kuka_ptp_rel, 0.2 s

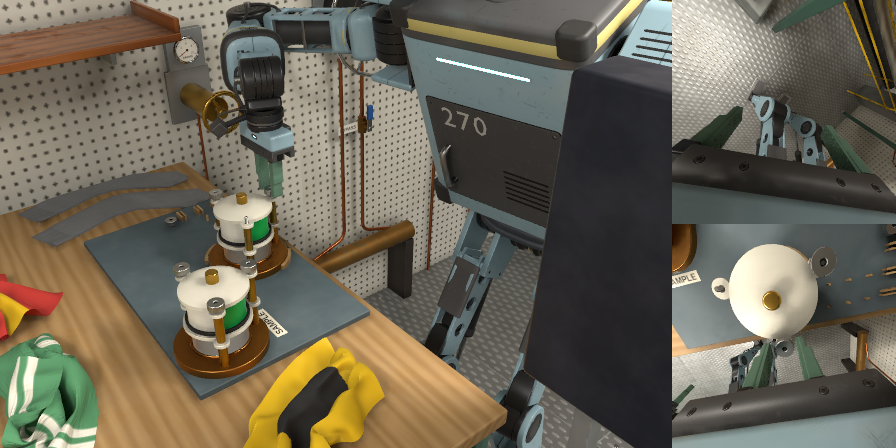R joints 101 74 -85 135 85 -89 67, 342 -311 950, 0 0 -100, -11 -99 0, 33. L joints -25 8 3 136 -156 84 -155, 154 222 709, 8 -29 -95, 37 -88 30, 110. Torso joints 450. Base. Camera 976 542 1487, -59 -63 -51, -72 69 -3

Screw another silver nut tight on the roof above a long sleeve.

R: PTP_REL {A1 -0.87, A2 0.08, A3 0.92, A4 0.09, A5 -0.21, A6 -0.09, A7 -24.50}
